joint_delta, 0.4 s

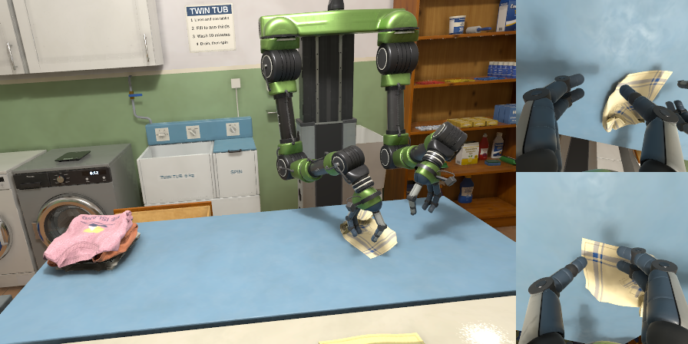R joints -20 4 109 11 -76 165, 502 -43 913, -2 0 -100, -81 -59 2, 42, tips 0 -30 145, 12 29 146, -12 29 146. L joints 3 0 121 43 -100 128, 461 152 962, -1 -10 -100, 41 -91 8, 51, tips 0 34 145, 12 -33 146, -12 -33 146. Torso joints 668. Base. Camera 1482 -430 1458, -95 7 -31, 9 99 -6

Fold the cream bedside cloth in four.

R476498443470560533501t500500500i500500500m500500500 L500500500500500500501t500500500i500500500m500500500 B500500500
